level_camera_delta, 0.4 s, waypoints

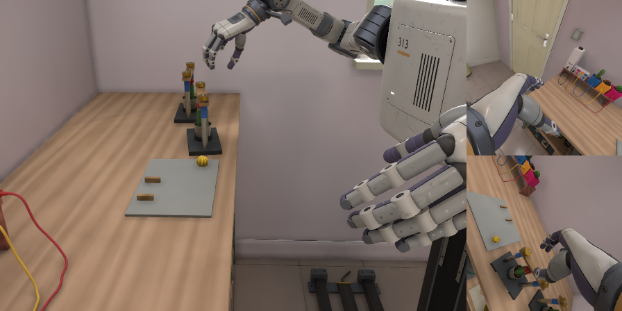R -32 265 1160, -29 95 13, -83 -19 -53, 46, tips 15 16 125, 24 77 126, 6 77 125, -10 40 66, -22 39 59. L 134 188 360, -66 62 43, 54 -1 84, 96, tips 15 12 123, 21 -106 124, 4 -106 125, -13 -107 122, -28 -104 102. Base. Camera 513, 0 42 91, 100 0 0

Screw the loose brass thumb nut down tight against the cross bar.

R523496511506495510499t499500500i500500500m500500500r500500499l500500500 L500500500 B500500500
